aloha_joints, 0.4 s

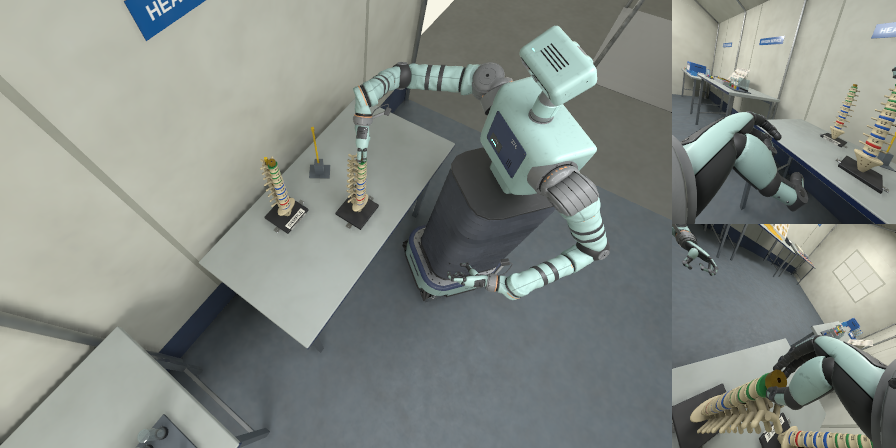R joints 68 51 -37 93 117 -94 13, 526 -135 1100, 0 -1 -100, 43 90 -1, 20, tips 12 22 104, 20 54 106, 5 55 105. L joints -33 22 9 117 119 -43 -11, 295 269 873, 37 -85 -39, -93 -31 -20, 34, tips 13 -7 93, 13 -72 93, 5 -37 62. Torso joints 287. Base. Camera 771 593 2056, -8 -46 -89, -97 25 -4
[-0.578, 0.379, 0.158, 2.050, 2.083, -0.744, -0.186, 0.43, 0.013, -0.007, 0.093, 0.013, -0.072, 0.093, 0.005, -0.037, 0.062, 1.187, 0.893, -0.642, 1.621, 2.037, -1.633, 0.234, 0.25, 0.012, 0.022, 0.104, 0.020, 0.054, 0.106, 0.005, 0.055, 0.105, 0.287, 0.000, 0.000, 0.000]

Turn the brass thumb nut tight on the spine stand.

[-0.577, 0.379, 0.158, 2.049, 2.082, -0.744, -0.187, 0.43, 0.014, -0.007, 0.093, 0.013, -0.072, 0.093, 0.005, -0.036, 0.062, 1.319, 0.964, -0.885, 1.902, 1.590, -1.761, 1.512, 0.06, 0.014, 0.039, 0.099, 0.018, 0.043, 0.102, 0.005, 0.047, 0.102, 0.288, 0.000, 0.000, 0.000]
